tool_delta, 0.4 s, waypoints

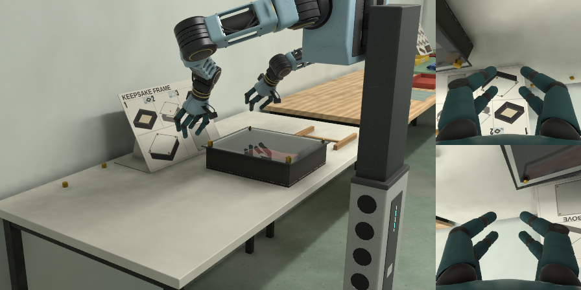R 147 466 2062, -38 77 52, -81 -1 -58, 34, tips 18 -25 131, 19 25 131, -19 25 131, -19 -25 131. L -97 470 1694, -29 91 30, -73 -1 -68, 35, tips 19 26 131, 19 -26 132, -19 -26 131, -19 26 131. Base. Camera 1446, 0 30 96, 100 0 0

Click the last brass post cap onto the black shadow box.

R500506499500500500499t500500500i500500500m500500500r500500500 L500506502501500499501i500499500m500500500r500500500 B526575500
